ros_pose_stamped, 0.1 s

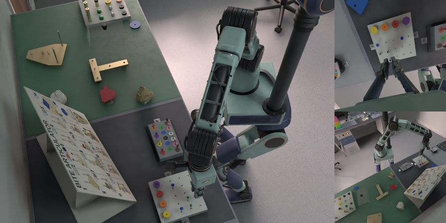R 240 496 77, 0 0 -100, 30 -95 0, 12. Base. Camera 325 976 1138, 0 -60 -80, -100 1 -1
pose: {position: {x: 0.2403, y: 0.4964, z: 0.0769}, orientation: {x: -0.988, y: -0.152, z: 0.001, w: 0.001}}
gripper: {position: 0.0120}
base: {forward: 0.0000, left: 0.0000, turn_left: 0.000}

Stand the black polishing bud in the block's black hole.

pose: {position: {x: 0.2403, y: 0.4964, z: 0.0719}, orientation: {x: -0.988, y: -0.152, z: 0.002, w: 0.001}}
base: {forward: -0.0001, left: -0.0001, turn_left: 0.000}
